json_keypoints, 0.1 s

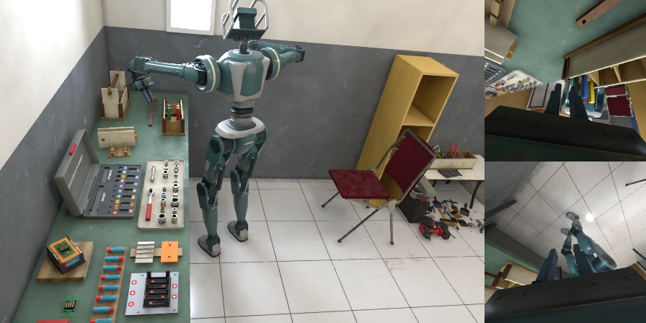R 337 -326 274, -19 18 -96, -82 -57 6, 31. L 412 350 195, -61 -18 -77, 25 -97 3, 16. Base. Camera -1430 1192 1143, 62 -55 -56, -60 -79 11
{"right": {"points": [360.4, -347.8, 389.4, 358.2, -311.7, 272.2, 316.0, -340.9, 275.2]}, "left": {"points": [485.0, 371.6, 287.6, 416.5, 332.5, 195.3, 407.6, 367.6, 194.1]}, "base": [0.0, 0.0, 0.000]}

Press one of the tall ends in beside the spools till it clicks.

{"right": {"points": [360.1, -347.9, 389.2, 357.8, -311.9, 271.9, 315.6, -341.1, 275.0]}, "left": {"points": [463.4, 465.3, 282.7, 416.1, 413.2, 183.9, 397.7, 444.4, 182.9]}}
